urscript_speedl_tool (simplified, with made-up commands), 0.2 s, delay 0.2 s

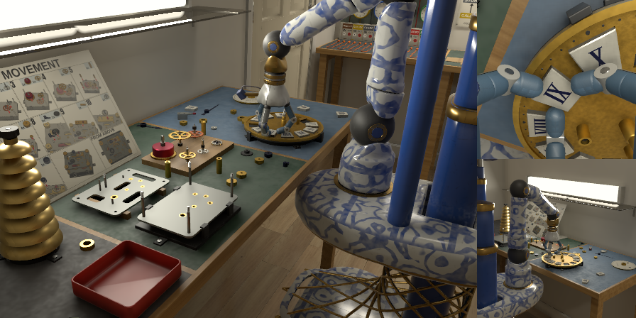R 103 459 1190, -1 100 0, 47 0 88, 28, tips 0 -21 132, 20 10 132, -20 10 132. Base. Camera 1269, 1 41 91, 100 -2 0

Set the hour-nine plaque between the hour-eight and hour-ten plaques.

speedl(in_tool([0.000, 0.000, -0.009, 0.00, 0.00, 0.00]), a=5)
rq_move(199)
set_thumb([0.000, -0.015, 0.001])
set_index([0.021, 0.005, 0.005])
set_middle([-0.020, 0.010, 0.005])
set_base([0.000, 0.000, 0.00])
